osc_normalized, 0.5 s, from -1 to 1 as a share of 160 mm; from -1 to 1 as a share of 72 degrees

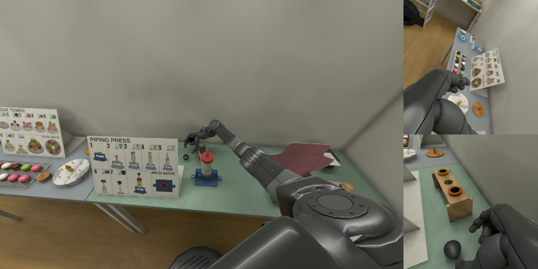R 592 -234 65, -19 53 -82, 94 34 0, 32, tips 15 14 125, 15 79 125, 6 44 75, -10 40 66, -21 39 60. L 495 301 543, 83 -37 -43, -29 -93 23, 96, tips 15 12 123, 21 -106 124, 4 -106 125, -13 -107 122, -28 -104 102. Base. Head -28 42. Camera 66 -39 684, 66 -35 -67, -47 -88 0

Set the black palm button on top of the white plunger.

[-0.050, 0.129, -0.185, 0.011, 0.002, 0.001, 0.33, 0.000, 0.000, 0.000, 0.000, 0.000, 0.000, 0.000, 0.000, 0.000, 0.000, 0.000, 0.000, 0.000, 0.000, 0.000, 0.003, 0.000, -0.001, 0.000, 0.000, 0.000, -1.00, 0.000, 0.000, 0.000, 0.000, 0.000, 0.000, 0.000, 0.000, 0.000, 0.000, 0.000, 0.000, 0.000, 0.000, 0.000, 0.000, 0.000, 0.000, 0.000, 0.000]
